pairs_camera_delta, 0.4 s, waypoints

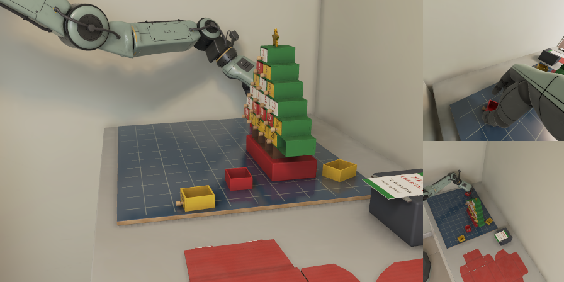R 154 -104 1258, 30 76 57, 74 19 -64, 29, tips 19 23 149, 20 90 150, 8 52 90, -13 48 79. Base. Camera 363, -1 -95 -31

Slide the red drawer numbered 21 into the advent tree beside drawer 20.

position x=-26 y=+4 z=-6 rotation rx=+0.0 ry=+0.0 rz=+0.1 grip=+1 thumb thumb_x=+0 thumb_y=+0 thumb_z=+0 index index_x=+0 index_y=+0 index_z=+0 middle middle_x=+0 middle_y=+0 middle_z=+0 ring ring_x=+0 ring_y=+0 ring_z=-1 | base forward=+26 left=+0 turn_left=+0.0
